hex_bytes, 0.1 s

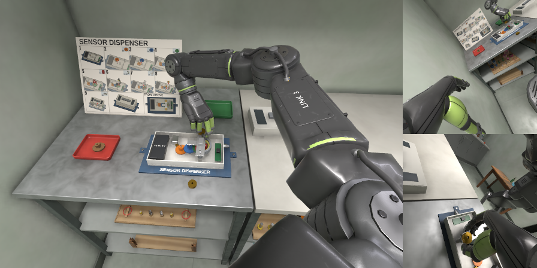R 2 466 484, -2 100 1, 58 2 -81, 29, tips 15 25 124, 24 69 125, 6 69 125, -10 40 66, -22 39 60. L -480 267 -124, 0 100 0, 7 0 -100, 96, tips 15 12 123, 21 -106 124, 4 -106 125, -13 -107 122, -28 -104 102. Base. Head -36 45. Camera 1342, 0 71 70, 100 0 0

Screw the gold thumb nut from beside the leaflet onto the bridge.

800800800800800800B7280181A8008007E08008007DF7FE800800800800800800800800800800800800000800800800800800800800800800800800800800800800800800800800800
